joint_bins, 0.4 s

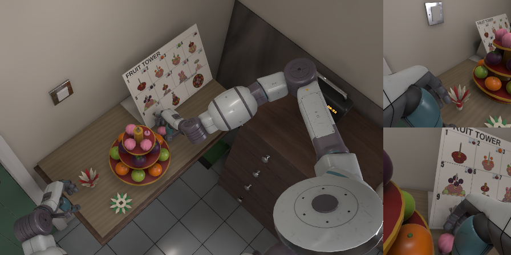R joints 110 41 -114 109 -150 65 -58, 762 -111 46, 21 22 -95, 90 -42 10, 50, tips 21 23 153, 30 93 155, 5 94 155. L joints 68 65 -41 94 99 -63 0, 720 362 173, -18 -39 -91, -91 42 0, 43, tips 22 -27 153, 30 -90 154, 6 -90 154. Torso joints 489. Base. Camera 193 463 1577, 28 -39 -88, -70 -71 9

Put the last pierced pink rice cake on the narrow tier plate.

127 128 128 127 128 127 128 107 128 128 128 128 128 128 128 128 128 128 128 128 128 128 128 128 92 128 128 128 128 128 128 128 128 128 128 128 128 128
